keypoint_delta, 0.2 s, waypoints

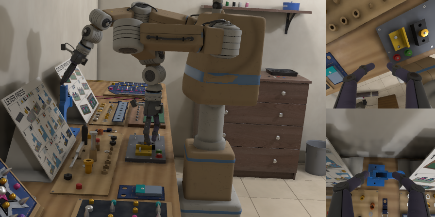R -408 336 1749, -50 87 0, -1 0 100, 54, tips 0 -35 145, 0 35 146. L -17 468 1401, 1 100 -1, 37 0 93, 28, tips 0 23 146, 0 -22 147. Base. Camera 562, 1 24 97, 100 -5 0

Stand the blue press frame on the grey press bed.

R502523500498499496498499505t500500500i500500500 L500501500499500496502500505t500500500i500501500 B500499499
